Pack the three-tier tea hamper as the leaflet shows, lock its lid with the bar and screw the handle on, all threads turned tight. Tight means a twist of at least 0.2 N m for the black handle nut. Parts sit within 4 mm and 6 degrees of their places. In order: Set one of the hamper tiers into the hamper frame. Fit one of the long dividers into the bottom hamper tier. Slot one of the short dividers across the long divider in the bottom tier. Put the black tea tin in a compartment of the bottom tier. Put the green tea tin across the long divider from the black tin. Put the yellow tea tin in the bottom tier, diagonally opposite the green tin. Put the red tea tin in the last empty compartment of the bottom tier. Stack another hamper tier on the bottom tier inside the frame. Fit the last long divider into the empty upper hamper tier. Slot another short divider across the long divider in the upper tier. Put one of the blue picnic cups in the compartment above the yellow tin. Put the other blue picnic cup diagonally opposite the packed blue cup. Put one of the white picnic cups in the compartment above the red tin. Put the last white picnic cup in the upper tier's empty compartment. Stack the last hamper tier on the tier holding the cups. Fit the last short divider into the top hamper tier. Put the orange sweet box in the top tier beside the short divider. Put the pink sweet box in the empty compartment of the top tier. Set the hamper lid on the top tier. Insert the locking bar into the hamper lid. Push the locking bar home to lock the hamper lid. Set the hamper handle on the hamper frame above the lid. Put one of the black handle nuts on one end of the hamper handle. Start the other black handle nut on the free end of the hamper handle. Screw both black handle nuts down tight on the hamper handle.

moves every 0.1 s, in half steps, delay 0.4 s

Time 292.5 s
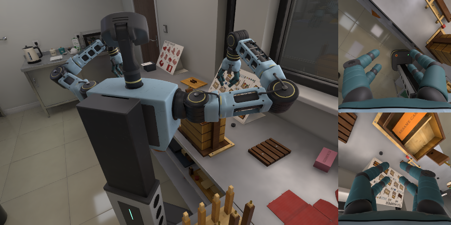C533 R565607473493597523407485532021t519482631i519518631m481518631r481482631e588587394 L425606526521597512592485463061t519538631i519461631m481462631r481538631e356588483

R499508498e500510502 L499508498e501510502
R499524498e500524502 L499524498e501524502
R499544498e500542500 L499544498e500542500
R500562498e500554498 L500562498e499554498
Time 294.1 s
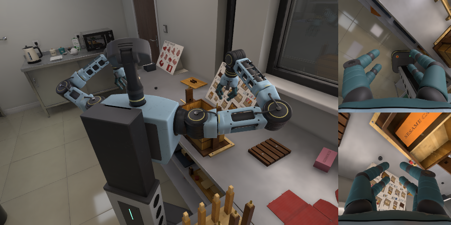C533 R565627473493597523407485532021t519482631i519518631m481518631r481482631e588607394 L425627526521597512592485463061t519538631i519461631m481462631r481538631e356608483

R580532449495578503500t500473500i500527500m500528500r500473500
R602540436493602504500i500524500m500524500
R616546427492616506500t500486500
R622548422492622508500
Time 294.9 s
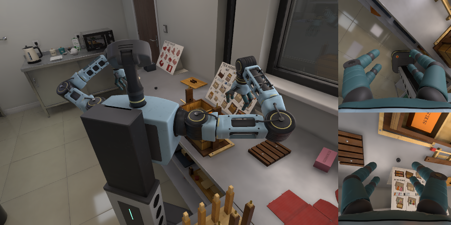C533 R582634463502598520439485578073t519455631i519544631m481544631r481456631e587611384 L425627526521597512592484463061t519538631i519461631m481462631r481538631e356609483

R626550421500626510500e486510464
R626550421502626511500e490508473
R626550421504626509500e493508480
R628550422506626508500e495504486
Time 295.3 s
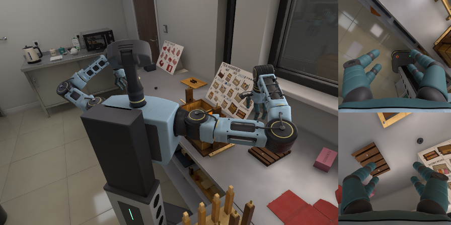C533 R601642451507599514501486599075t519454631i519546631m481546631r481455631e584613373 L425627526521597512592484463061t519538631i519461631m481462631r481538631e356609483

R626550421507626506500e499504496
R626550421509626506500
R626550421509628504500
R626548421510628502500
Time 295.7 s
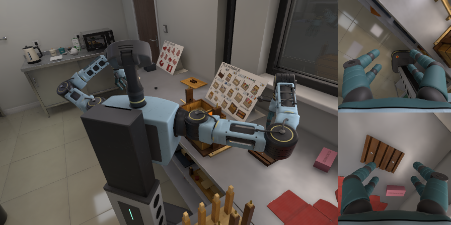C533 R620650439508599509563488576076t519454631i519546631m481546631r481455631e582614368 L425627526521597512592485463061t519538631i519461631m481462631r481538631e356609483

R626550423511626498500
R626548423511626497500
R623550427510622494500
R613550431508614494500 L498500500
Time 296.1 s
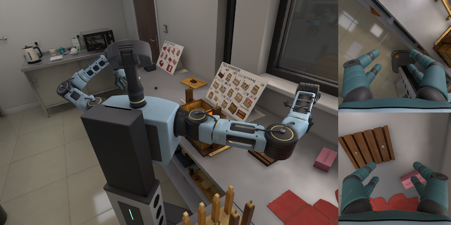C533 R640658427509599507598490519076t519454631i519546631m481546631r481454631e582615369 L425627526521597512592485463061t519538631i519461631m481462631r481538631e356609483

R589550445506590493500
R560544463504562493500
R532530479502534492500
R515516489
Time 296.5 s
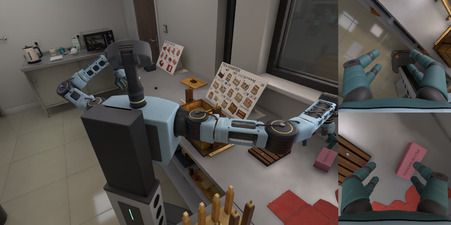C533 R662667414513599505585491448076t519454631i519546631m481546631r481454631e585615378 L425627526521597512592485463061t519538631i519461631m481462631r481538631e356609483

hold
R500500498
hold
hold
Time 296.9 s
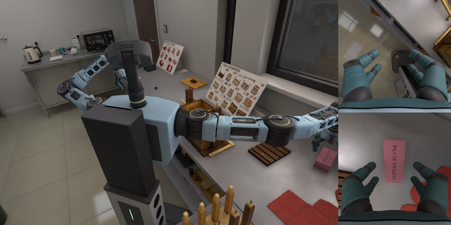C533 R669673409516599502568490427076t519454631i519546631m481546631r481454631e587616384 L425627526521597512592485463061t519538631i519461631m481462631r481538631e356609483

hold
hold
R496498501
hold
hold
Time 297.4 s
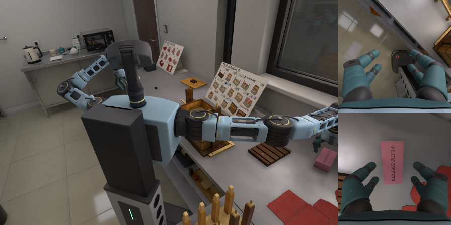C533 R670673409518598502567489427076t519454631i519546631m481546631r481454631e587616384 L425627526521597512592485463061t519538631i519461631m481462631r481538631e356609483

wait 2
R496520499t500505500i500494500m500495500r500505500
R494540499
R495556497t500505500r500505500
R495554497t500505500i500494500m500495500r500505500
R497538497t500505500i500495500m500495500r500505500
